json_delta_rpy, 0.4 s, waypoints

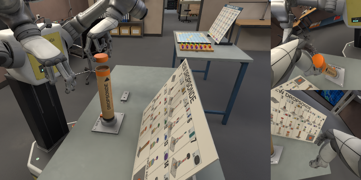R 532 -277 324, 1 0 -100, 99 -16 1, 68, tips 12 9 134, 25 92 135, 7 93 135, -11 43 71. L 529 -60 346, -1 0 -100, 49 87 0, 50, tips 13 -17 134, 26 -84 135, 7 -83 135, -11 -46 60. Base. Camera 933 -574 566, -37 77 -52, 90 43 -1

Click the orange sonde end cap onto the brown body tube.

{"right": {"position": {"x": -0.5, "y": 1.0, "z": 0.5}, "thumb": {"thumb_x": -0.6, "thumb_y": -0.5, "thumb_z": -0.1}, "index": {"index_x": 0.0, "index_y": 0.1, "index_z": 0.0}, "middle": {"middle_x": 0.0, "middle_y": -0.1, "middle_z": 0.0}, "ring": {"ring_x": 0.0, "ring_y": -0.1, "ring_z": -0.6}}, "left": {"position": {"x": 11.9, "y": -13.8, "z": -16.4}, "rotation": {"roll": -0.3, "pitch": -0.6, "yaw": 0.7}, "grip": 0.35, "thumb": {"thumb_x": 1.9, "thumb_y": -21.6, "thumb_z": -4.0}, "index": {"index_x": -1.2, "index_y": 10.5, "index_z": -1.7}, "middle": {"middle_x": -0.2, "middle_y": 10.4, "middle_z": -3.1}, "ring": {"ring_x": 0.0, "ring_y": 0.1, "ring_z": 0.3}}}
